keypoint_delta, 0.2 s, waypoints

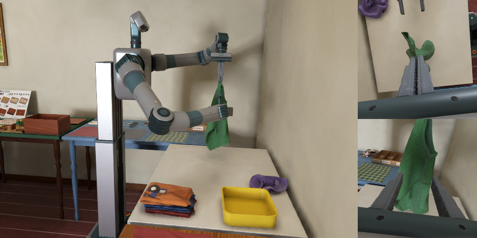R 243 334 1707, 11 17 98, 99 0 -11, 60. L 261 170 1874, -2 97 -25, -99 0 11, 3. Base. Camera 1472, 0 22 98, 100 -2 0

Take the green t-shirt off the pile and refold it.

R503501502498500498490500503 L502499500493500502501500498 B500500500
